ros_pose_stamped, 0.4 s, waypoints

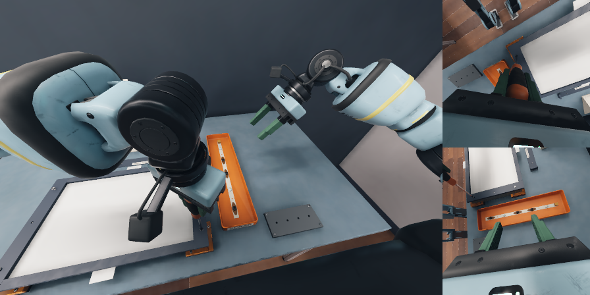R 521 -190 213, 1 65 -76, 100 0 1, 62. L 321 13 197, 0 0 -100, 64 77 0, 29. Base. Head -10 45. Camera 183 -15 489, 70 -13 -70, -18 -98 0
right_pose: {position: {x: 0.5210, y: -0.1900, z: 0.2130}, orientation: {x: -0.663, y: -0.665, z: -0.245, w: 0.241}}
right_gripper: {position: 0.0616}
left_pose: {position: {x: 0.3212, y: 0.0134, z: 0.1968}, orientation: {x: 0.338, y: 0.941, z: -0.001, w: 0.002}}
left_gripper: {position: 0.0290}
base: {forward: 0.0000, left: 0.0000, turn_left: 0.000}
head: {pan: -0.178, tilt: 0.780}

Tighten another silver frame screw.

right_pose: {position: {x: 0.5213, y: -0.1898, z: 0.2138}, orientation: {x: -0.662, y: -0.665, z: -0.245, w: 0.242}}
left_pose: {position: {x: 0.3216, y: 0.0144, z: 0.2062}, orientation: {x: 0.238, y: 0.971, z: 0.004, w: 0.005}}
left_gripper: {position: 0.0003}
base: {forward: 0.0000, left: 0.0001, turn_left: 0.000}
